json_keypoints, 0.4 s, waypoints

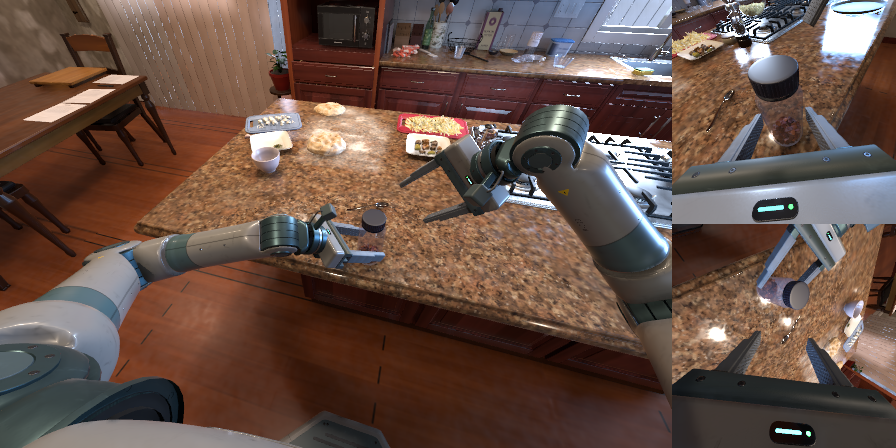R 597 -40 194, 37 47 -80, 40 70 59, 85. L 560 50 54, 55 -64 -54, -76 -65 0, 79. Camera 134 22 568, 66 19 -72, 27 -96 0
{"right": {"points": [553.5, -96.4, 290.5, 576.5, -76.3, 163.2, 618.1, -2.8, 225.6]}, "left": {"points": [493.9, 126.8, 118.8, 522.2, 18.0, 53.8, 597.5, 82.6, 54.2]}}

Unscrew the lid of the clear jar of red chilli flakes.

{"right": {"points": [558.0, 7.0, 300.9, 534.7, -8.9, 173.8, 608.4, 57.7, 192.1]}, "left": {"points": [503.6, 115.8, 108.7, 531.9, 6.8, 44.0, 607.1, 71.5, 44.0]}}
